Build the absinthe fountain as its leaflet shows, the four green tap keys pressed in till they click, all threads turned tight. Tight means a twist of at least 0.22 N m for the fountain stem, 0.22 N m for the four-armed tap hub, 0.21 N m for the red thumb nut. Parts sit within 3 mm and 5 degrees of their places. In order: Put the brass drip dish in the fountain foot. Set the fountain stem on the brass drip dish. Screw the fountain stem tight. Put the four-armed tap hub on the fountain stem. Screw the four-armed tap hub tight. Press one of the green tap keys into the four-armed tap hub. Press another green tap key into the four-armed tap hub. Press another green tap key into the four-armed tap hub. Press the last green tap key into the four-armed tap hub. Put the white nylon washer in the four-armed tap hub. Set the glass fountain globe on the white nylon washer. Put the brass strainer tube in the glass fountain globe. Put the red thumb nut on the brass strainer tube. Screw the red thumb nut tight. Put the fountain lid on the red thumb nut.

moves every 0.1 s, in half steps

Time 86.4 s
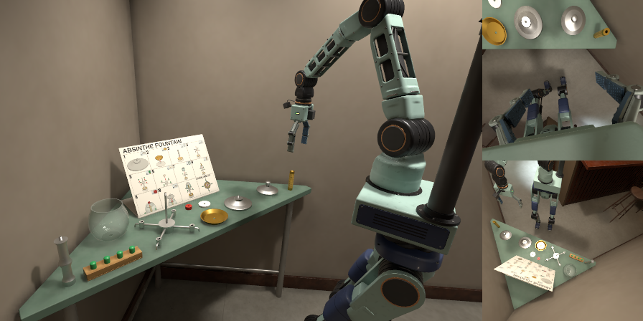C520 R565591538500600500555500583138e597468476

hold
B502502500
B507506500
B514511500
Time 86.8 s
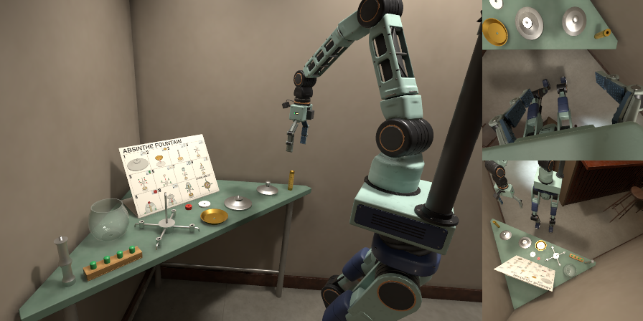C520 R563591537500600500555500583138e596468475

B521517500
B527523500
B533527499
B537530499
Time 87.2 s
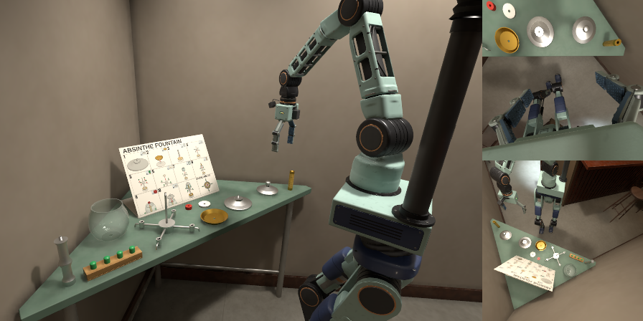C520 R547591536500600500555500583138e581467474

B540533499
B542535500
B544536500
B543535500
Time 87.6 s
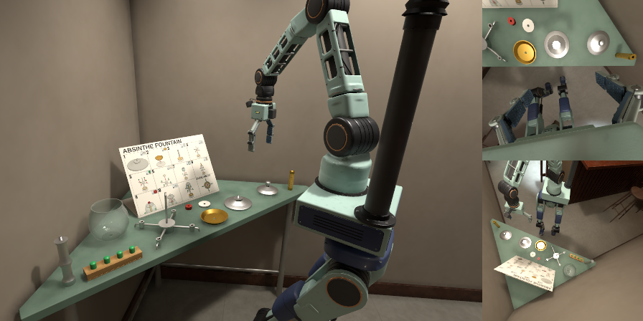C520 R523591533500600500556500583138e558468472

B541534499
B539532499
B536530499
B531525500
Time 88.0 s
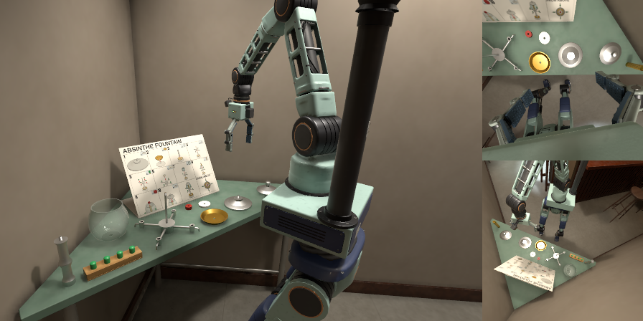C520 R504591532501600500556500583138e535468470

B526521500
B519516500
B513511500
hold
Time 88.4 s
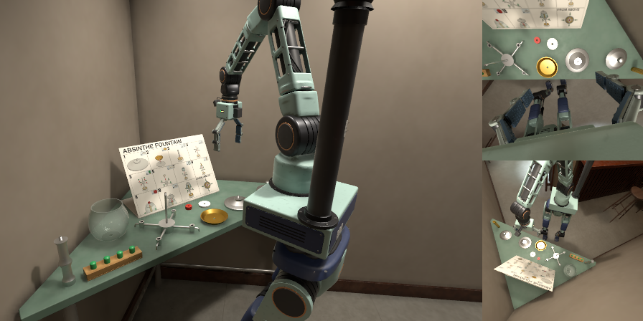C520 R492591530501600500556500583138e524468469

hold
hold
hold
hold
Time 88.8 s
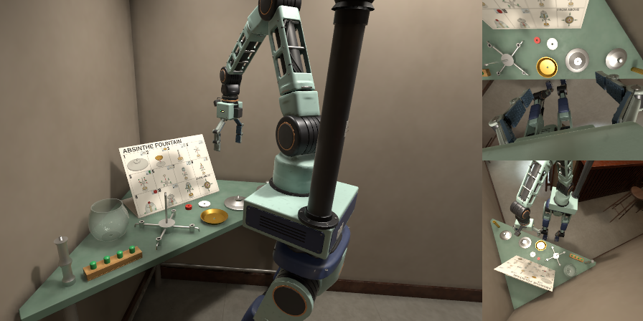C520 R492591531500600500556500583138e524468469

hold
hold
R494538487500492500500
R487578472500486500500
R483594464500482500500
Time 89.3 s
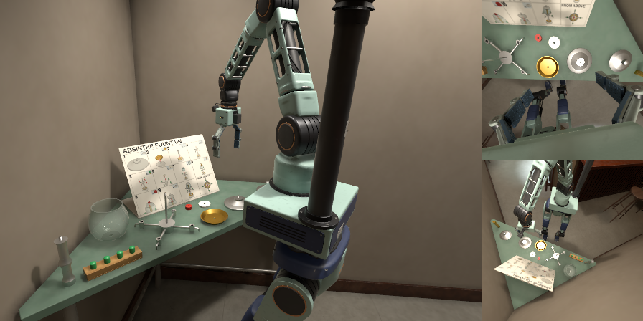C520 R491599528500600499551500586138e522469472

R484590466500482500500
R484590466500482500500
R484590468500482502500
R484588468502482502500
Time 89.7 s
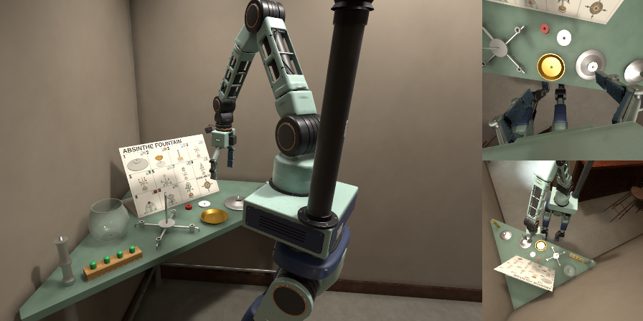C520 R487619521500600499539501592138e515476480

R486590466502484500500
R484590466500484500500
R484588468500482502500
R489574476500486502500
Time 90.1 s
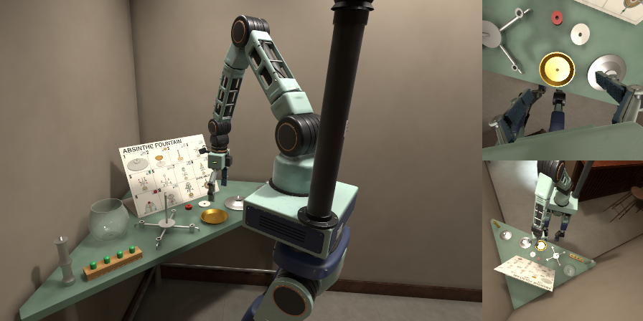C520 R484638514500600500527500596138e505487488

R493556485500492500500
R497532494
R500516498
R500506500
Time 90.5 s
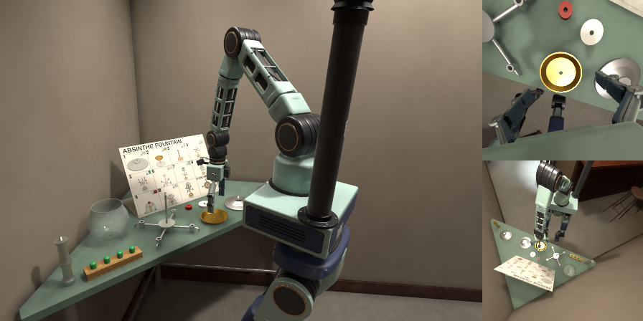C520 R483647511500600499523501597138e501493491

hold
hold
hold
R496522499
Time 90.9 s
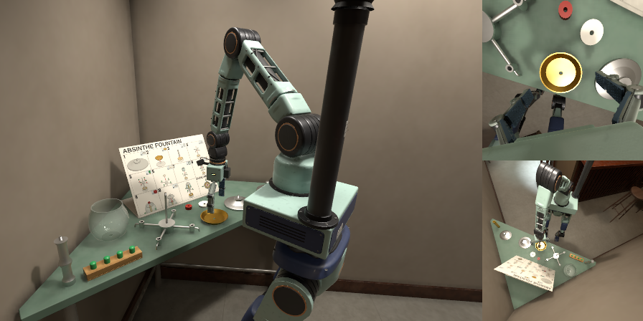C520 R483647511500600500523500597138e500494491

R492546499
R491558498
R491554498502500502500
R496540499
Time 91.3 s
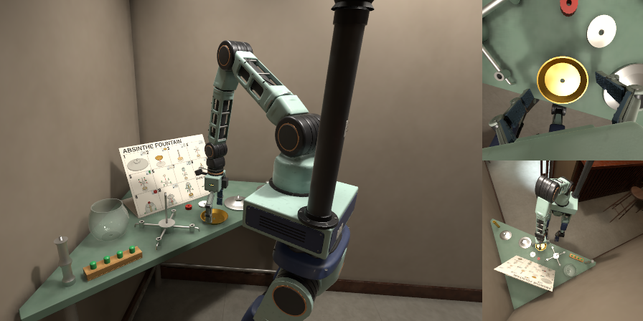C520 R481659511500600500523500597138e495503495

R498528500
R500516500
R500508500
hold
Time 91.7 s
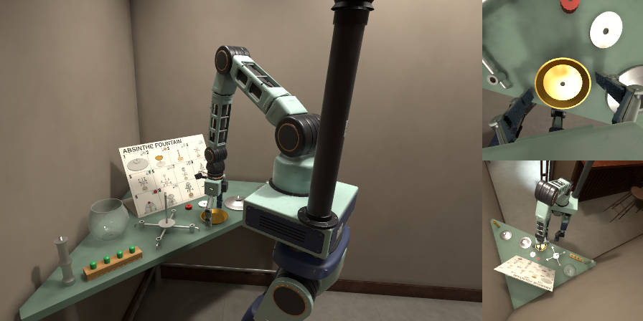C520 R481662511500600500523500597138e494506496

hold
R500500500500500500460
hold
hold
hold
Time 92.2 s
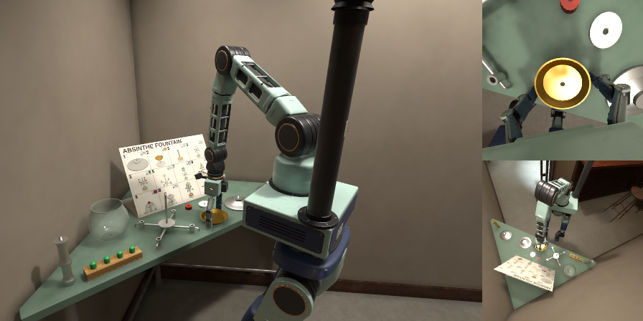C520 R481662511500600500523500597114e494506496

hold
hold
hold
hold
R502480500
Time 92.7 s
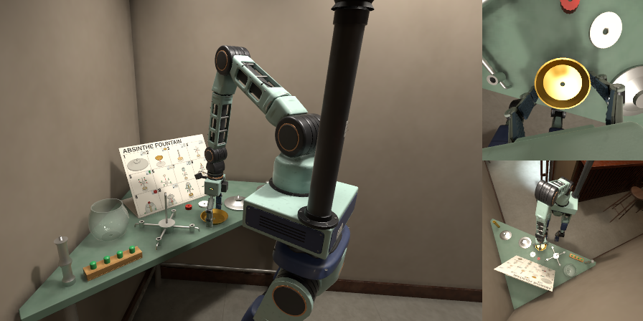C520 R481662511500600500523500597112e494506496

R502456502
R511436518500506500500
R527428536498512498500
R541436556498518500500
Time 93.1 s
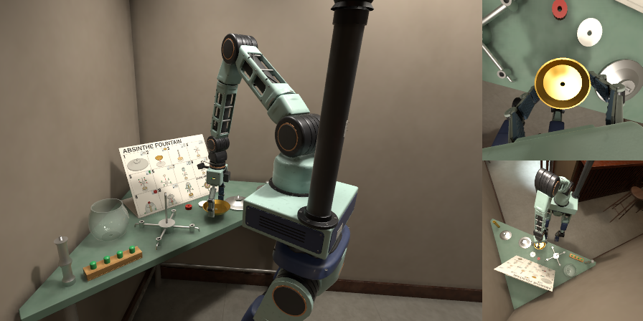C520 R484650515500600500527500596112e501496494

R549456568500522500500
R555478577500524500500
R557492579500522500500
R560496581500522500500
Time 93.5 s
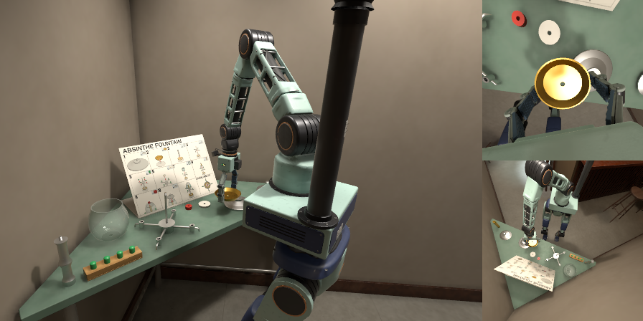C520 R494644528500600500541500591112e513494499

R557498577502522500500
R544506561502516500500
R532514543502510500500
R516516521502506500500
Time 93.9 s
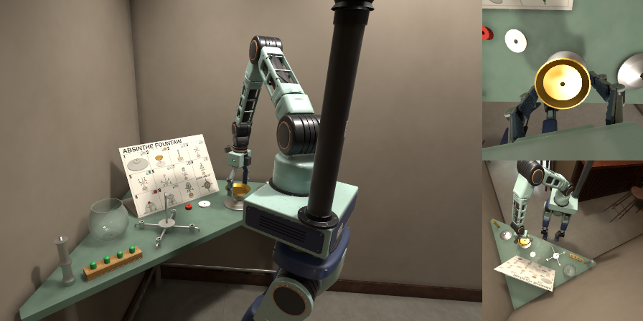C520 R505645543500600500554500584112e521498505

R505510507
R500504500
hold
R498500500
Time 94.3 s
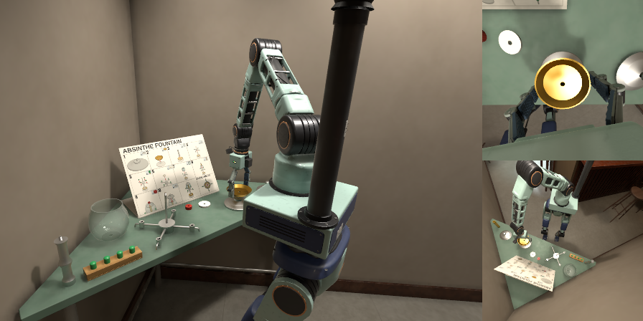C520 R506647545500600501555500583112e520499505

hold
R500500500
hold
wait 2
R498508502
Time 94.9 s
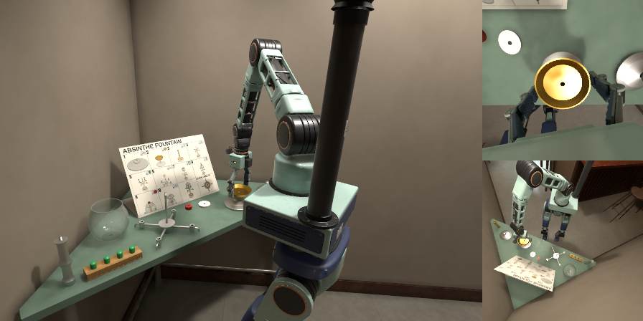C520 R506647545500600501555500583112e520499505

R498516502498500500500
R500522502
R500524500500500500500
R500524500
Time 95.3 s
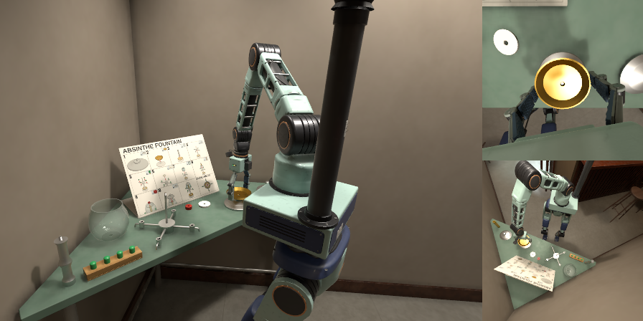C520 R506651545500600500555500583112e520503508

R500522500
R500514500
hold
hold
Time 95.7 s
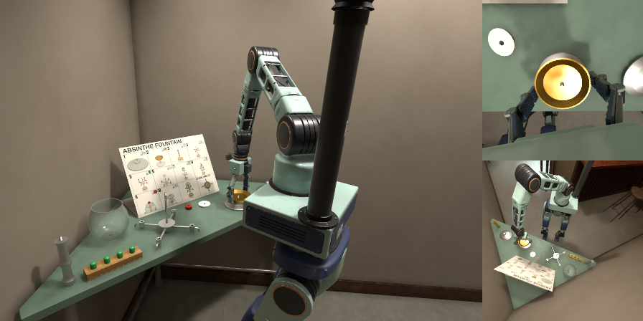C520 R506654545500600500555500583112e519505509

R500502498500500500525
hold
R500502500
hold
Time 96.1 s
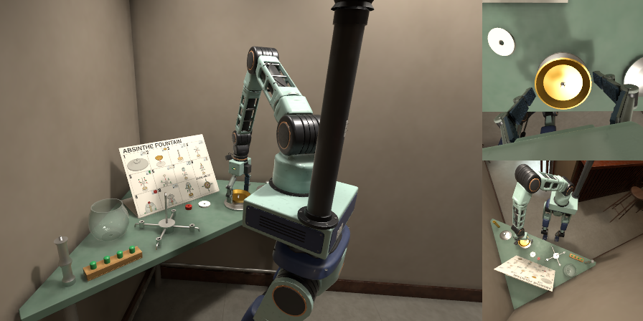C520 R506655545500600500555500583136e519506509

hold
hold
R500488500
R500468500
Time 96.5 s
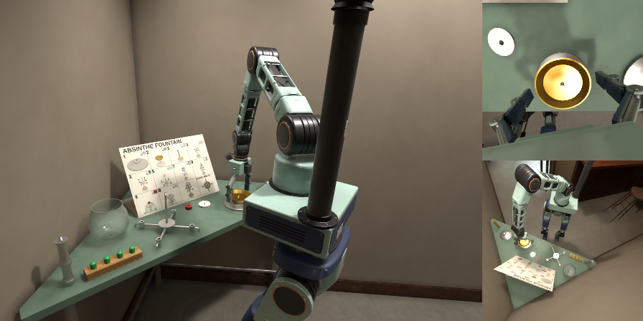C520 R506654545500600500555500583137e519505508

R488450488500494500493
R467440463500482500500
R445440443500470500484
R432452431498464498500
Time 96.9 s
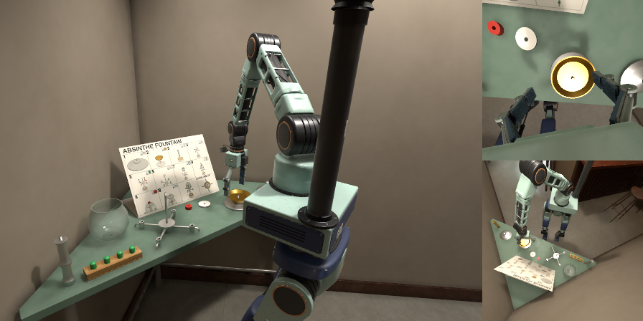C520 R499642538499600501544499590125e517494501

R429460426498462498486
R427462426500462500500
R427462426500462500485
R427462424498462500500
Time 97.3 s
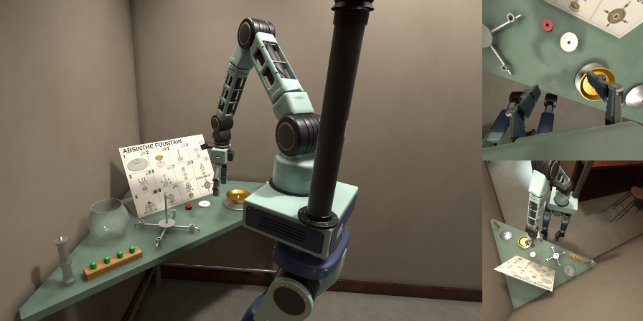C520 R485634524500600501520499598109e510486490

R425462424498460500485
R427462424498462500500
R427462424498462500486
R427462424500460498500
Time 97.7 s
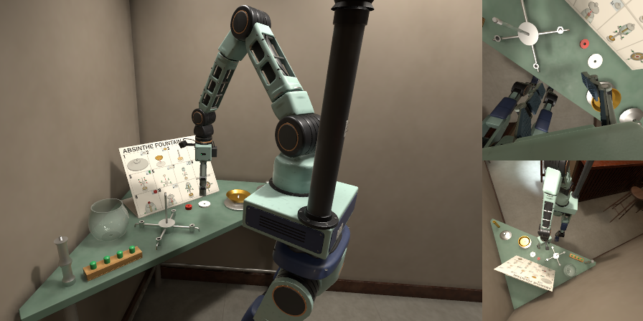C520 R467625506500600500487500599085e505480479

R427462426500462500486
R427462426498462500500
R427462426498462500485
R425464422498460500500
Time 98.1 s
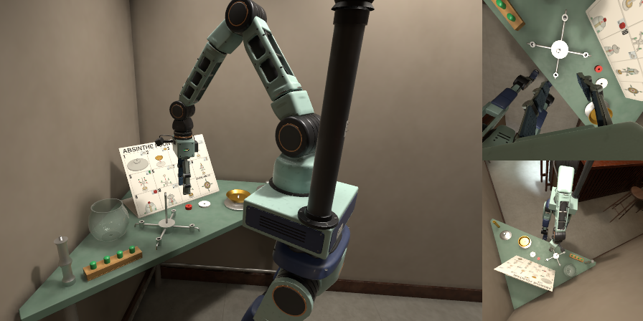C520 R453617492500600500462500593069e501477471

R427472422500462500500
R427484422500466500500
R424494420498468500500
R422498421498468500500
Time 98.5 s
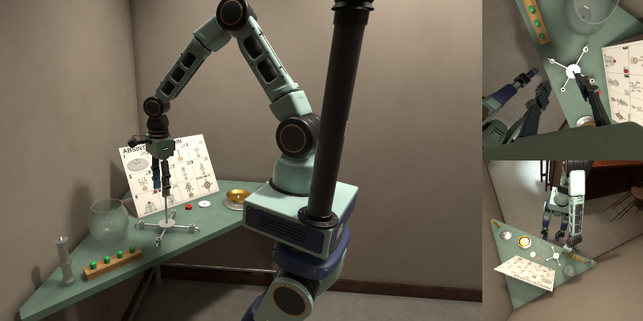C520 R435612473501600500436500577060e495478465

R422498419500466502500
R422498419500468502500
R422496419500468500500
R425498422500468500500
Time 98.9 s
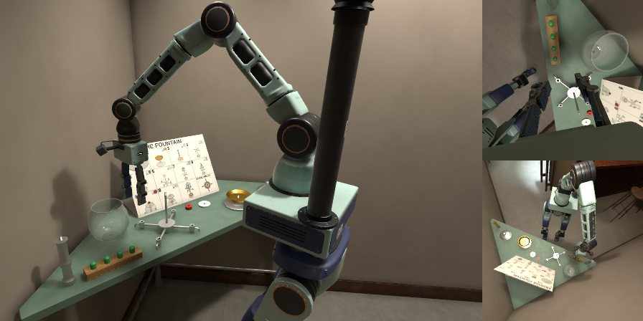C520 R418611456501600500419500559060e484485460

R424498420498468502500
R422498419498468502500
R424496420500468502500
R425498422500468502500
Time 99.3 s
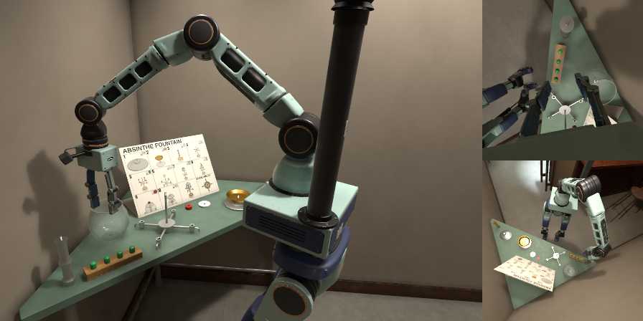C520 R401611439500600500407500537060e473494454

R424498420500468502500
R422498419500466500500
R432502427500470500500
R449512446498480502500
